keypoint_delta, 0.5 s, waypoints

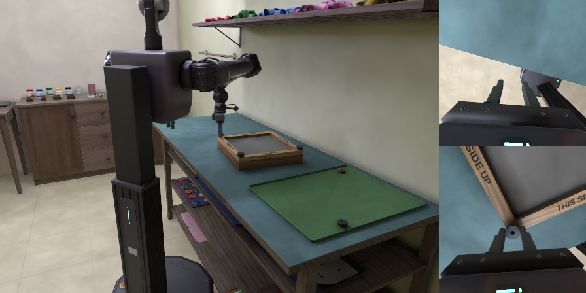R 4 514 1659, 0 100 0, -6 0 -100, 32. L -285 490 1723, 0 100 0, 58 0 -81, 40. Base. Camera 608, 0 34 94, 100 0 0

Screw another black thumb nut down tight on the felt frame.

R501500500539500467459500532 L501500500 B500500500
